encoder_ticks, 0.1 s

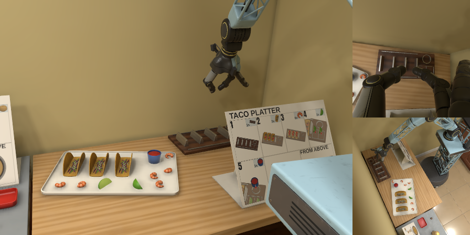R joints -5 44 -6 90 3 17 78, 933 -2 1115, 48 -5 -87, 16 -98 14, 14, tips 0 -25 174, 30 119 162, 0 12 175, -30 119 162. Torso joints 679. Camera -207 509 1461, 89 -26 -37, -27 -96 4
1988,2552,1974,3072,2083,2242,2933,14,0,-25,174,30,119,162,0,12,175,-30,119,162,679

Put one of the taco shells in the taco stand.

1989,2553,1975,3072,2083,2243,2933,22,0,-25,176,30,122,159,0,22,179,-30,122,159,679
